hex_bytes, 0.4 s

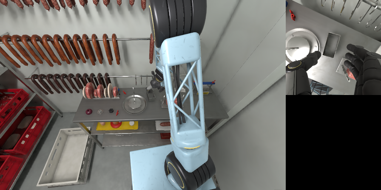R 100 712 678, -13 95 30, 92 0 40, 78, tips 0 -52 175, 30 49 178, 0 49 178, -30 49 178. Camera 857, 0 76 65, 100 0 0

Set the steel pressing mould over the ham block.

7D17789CE740828A1E7C9800800800800800800800800800800800800
